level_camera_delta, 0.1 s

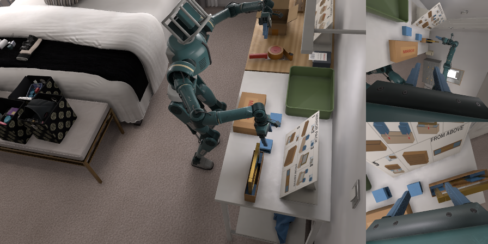R 207 1473 982, 23 96 -13, -38 -4 -92, 88. L 285 1320 1624, -19 41 -89, -25 -90 -36, 34. Base. Camera 2491, -13 78 61, 99 17 0

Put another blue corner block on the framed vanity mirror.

R520541534503487507500 L500500500500500500500 B500500500
